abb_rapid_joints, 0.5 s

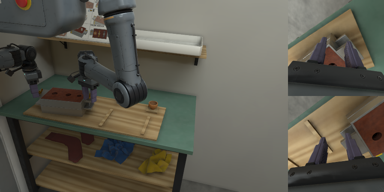R joints -7 17 -55 114 26 -97 49, 243 -44 125, 1 0 -100, 33 94 0, 43. L joints -41 -2 1 129 -7 -88 -37, 199 239 126, -1 -1 -100, 66 75 -1, 43. Torso joints 772. Base. Camera -598 -504 651, 86 19 -47, 24 -97 5
T_ROB_R: MoveAbsJ [-7.0,16.6,-54.9,114.2,26.5,-97.0,49.4], vmax, fine, tool0;
T_ROB_R: g_MoveTo 43.1;
T_ROB_L: MoveAbsJ [-41.0,-1.7,1.5,129.1,-6.5,-88.4,-37.4], vmax, fine, tool0;
T_ROB_L: g_MoveTo 43.3;
Set_torso [771.8];
Set_base [0.0,0.0,0.0];

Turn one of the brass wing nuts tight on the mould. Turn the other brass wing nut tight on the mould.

T_ROB_R: MoveAbsJ [-3.7,11.3,-53.0,108.7,24.0,-98.2,45.5], vmax, fine, tool0;
T_ROB_R: g_MoveTo 43.6;
T_ROB_L: MoveAbsJ [-34.3,-2.7,3.0,125.7,-5.3,-91.5,-36.8], vmax, fine, tool0;
T_ROB_L: g_MoveTo 43.6;
Set_base [0.1,0.2,0.0];
